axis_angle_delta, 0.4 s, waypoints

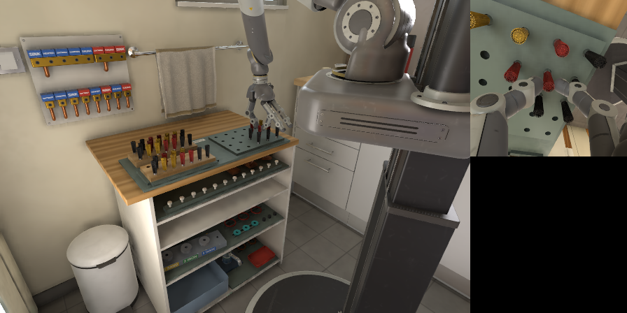R 414 -401 75, -5 1 -100, -97 24 5, 12, tips 0 -19 176, 30 124 157, 0 17 179, -30 124 158. Base. Camera 63 660 485, 36 -82 -45, -91 -40 1

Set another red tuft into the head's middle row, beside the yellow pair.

position: 0.1 0.2 4.8; rotation: -0.12 -0.20 -0.97 0.5; gripper: 0.0; thumb: 0.0 0.2 -0.2; index: 0.0 -0.9 0.8; middle: 0.0 -0.5 -0.2; ring: 0.0 -0.9 0.8
base: 0.0 0.0 0.0
